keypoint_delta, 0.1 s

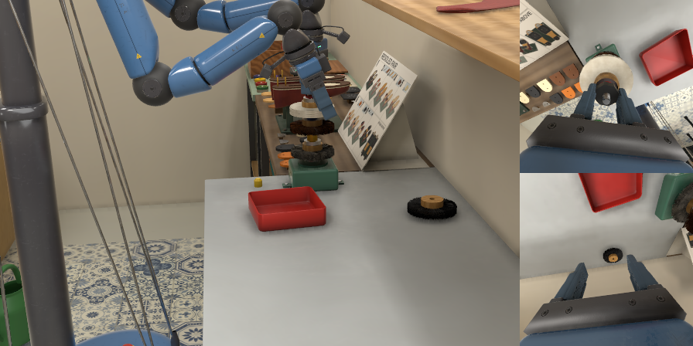R 134 409 1673, 39 92 3, -8 0 100, 72. L 117 418 1938, 0 100 0, -55 0 -83, 38. Base. Camera 682, -1 32 95, 100 4 0

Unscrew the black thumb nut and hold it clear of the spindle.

R500500500 L501499499493501490506501510 B500500500
